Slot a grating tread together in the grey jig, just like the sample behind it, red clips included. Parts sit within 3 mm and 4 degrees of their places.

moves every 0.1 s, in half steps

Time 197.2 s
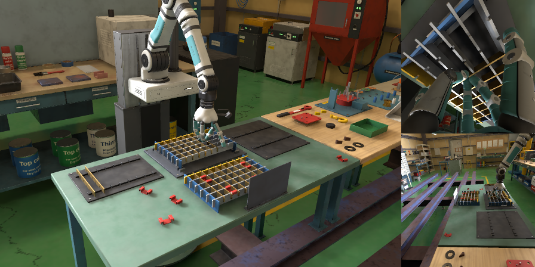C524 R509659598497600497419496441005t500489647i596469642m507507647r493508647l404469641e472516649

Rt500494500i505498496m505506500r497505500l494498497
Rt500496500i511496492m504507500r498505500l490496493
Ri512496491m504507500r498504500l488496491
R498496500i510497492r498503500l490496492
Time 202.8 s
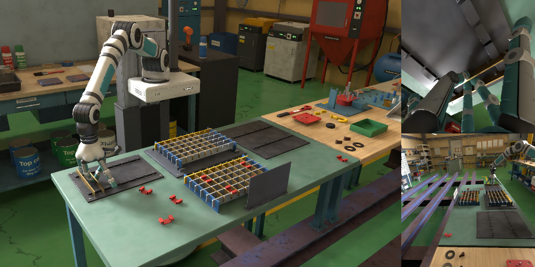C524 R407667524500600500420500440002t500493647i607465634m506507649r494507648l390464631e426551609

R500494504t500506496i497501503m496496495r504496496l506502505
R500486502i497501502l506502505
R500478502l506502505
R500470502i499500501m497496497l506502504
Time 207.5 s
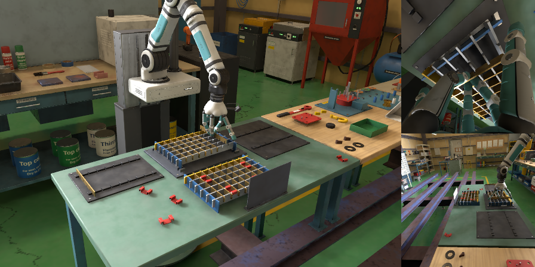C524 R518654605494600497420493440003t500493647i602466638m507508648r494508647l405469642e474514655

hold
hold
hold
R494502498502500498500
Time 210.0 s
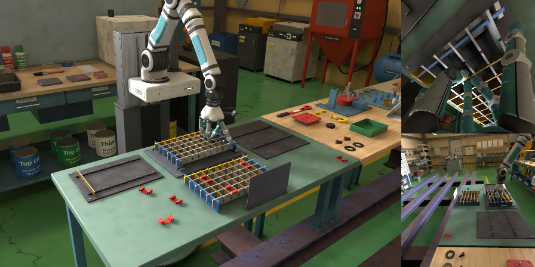C524 R515659603497600498420496440009t500488647i603466638m507510647r492510647l404469641e475516651

Ri504499496m504504500l487495491
R496492500i504499497l492497494
R496480500i504499496l495498496
R486470493r498501500l498499498
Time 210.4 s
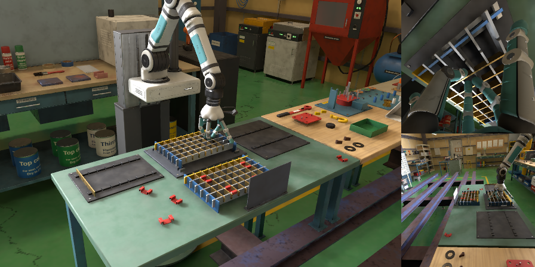C524 R515657603497600498420496440016t500485647i606466636m510514646r491513647l390464632e474515652

R465470479m500499501r499500500l497499497
R445474462i505499496m498498501r500499500l498500498
R426480447m498498500
R416484439i503499497l498499498
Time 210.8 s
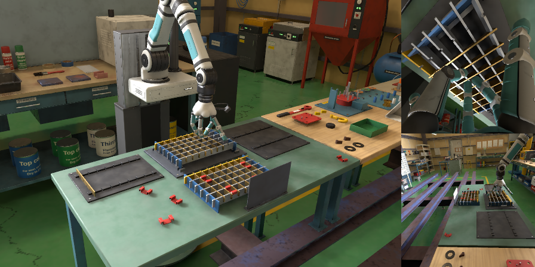C524 R505651595497600498420496440015t500485647i608465634m510513647r491512647l389464631e467513652

R412488439500500498500i504498496
R412492439i504498496l497499497
R412492437500500500500l499500499
R412494437
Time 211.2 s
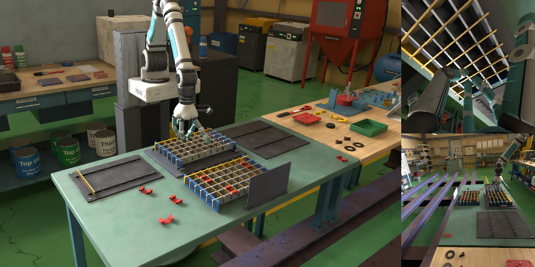C524 R486649581498600499420498440015t500485647i612463630m509513647r491512647l388464630e460513647

R412496439
R414496439l498499498
R414496439500500500500
R414498439
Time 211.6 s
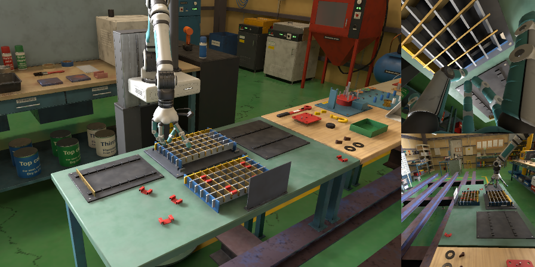C524 R467649568499600499420499440015t500485647i613463629m509513647r491512647l388463630e453516640

R412500439l500500499
R412500439
R414500437
R414502439500500500500
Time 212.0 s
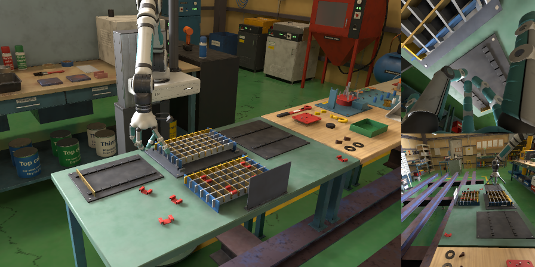C524 R450649555499600499420499440015t500485647i613463629m509513647r491512647l388464629e446521632

R414504439l500500501
R414504439
R416506441l500500501
R416506441498502500500
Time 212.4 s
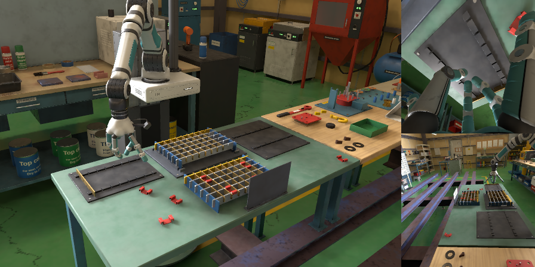C524 R428651540499600500420500440015t500485647i613463629m509513647r491512647l387463629e437529623

R414508439
R414512439500500500500l499500499
R416516441
R426522447
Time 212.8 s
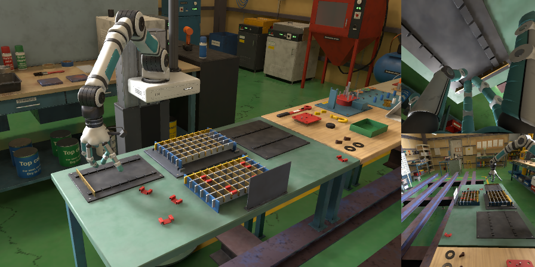C524 R409654526500600501420500440015t500485647i613463629m509513647r491512647l389464631e428542613

R438528456498500500500l498499498
R457530472
R482524489
R496516500l499500499
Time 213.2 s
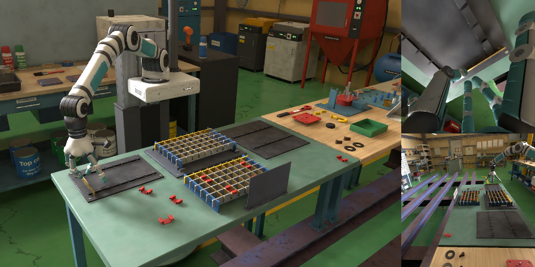C524 R400660519500600500420501440015t500485647i613463629m509513647r491512647l387463629e423553608

R502506504
R502502504
R500500502
hold
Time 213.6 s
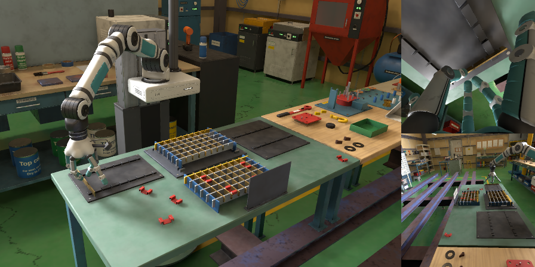C524 R400662519500600500420500440015t500485647i613463629m509513647r491512647l389464631e423554608

hold
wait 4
R504498504
hold
R502498504
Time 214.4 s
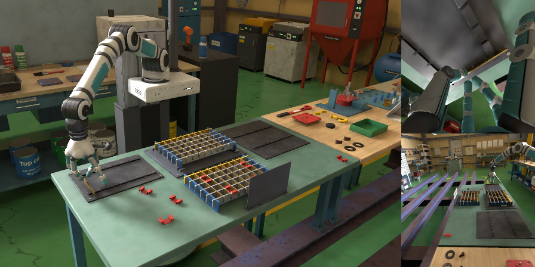C524 R400662519500600500420500440015t500485647i613463629m509513647r491512647l389464631e424554608

hold
hold
R500506504
R498518504t500502500m499499500r502498500
R498524504t500505500m497496500r504496500
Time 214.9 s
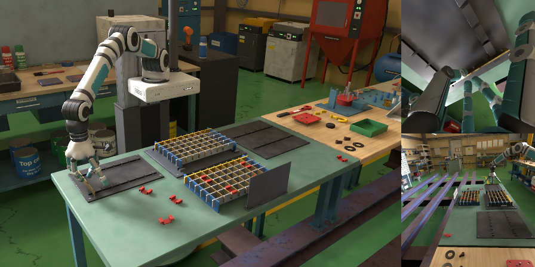C524 R400664519500600500420500440014t500485647i613463629m509512647r491512647l389464631e423555607

R500520504t500505500r504496500
R502510502t500506500m497496500r504495500
Rt500506500m496495500r504494502
R500498502t500506499m495495500r505494501
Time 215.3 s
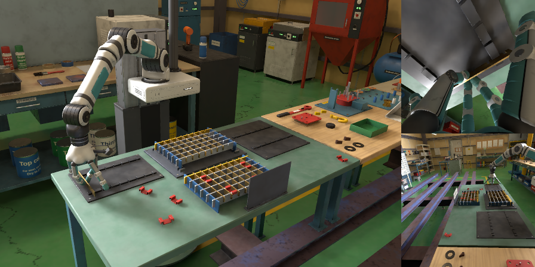C524 R400667519500600500420500440004t500491647i613463629m507509648r494508650l389464631e423556607

Rt500502499m495494501r503496498
Rt500505497i498501501m496496496r505493494l499500499
Rt500507496i495502504m495495494r506492494l503501502
Rt500507496i494502505l505501504
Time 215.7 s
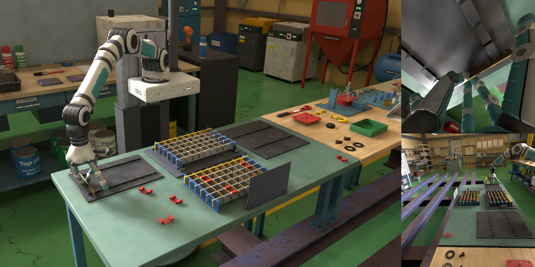C524 R400667519500600500420500440002t500492648i611464630m506507650r494507650l389464631e423556607

R500496504t500506496i494502505m496496495r506493495l505501504
R500488504i494502504
R500478502i494502505
R500468502i495502504l499500499
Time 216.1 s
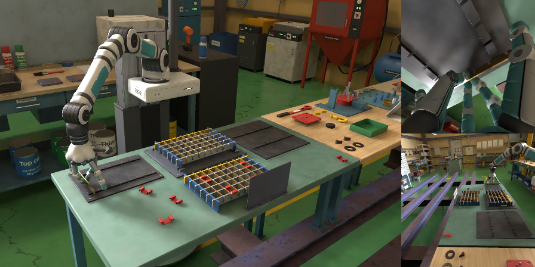C524 R400665520500600500420500440002t500492647i603467637m507508647r494507650l398466638e423555607

R500464502i495501503l499500499
R500470502i494502504
R500480502
R500488502
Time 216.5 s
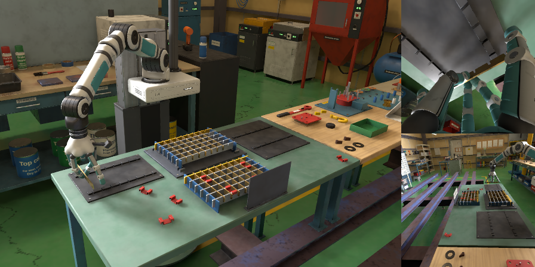C524 R400660520500600500420500440002t500492647i597468641m507508647r494507649l400468640e424552608

hold
hold
R510484510
R525472519
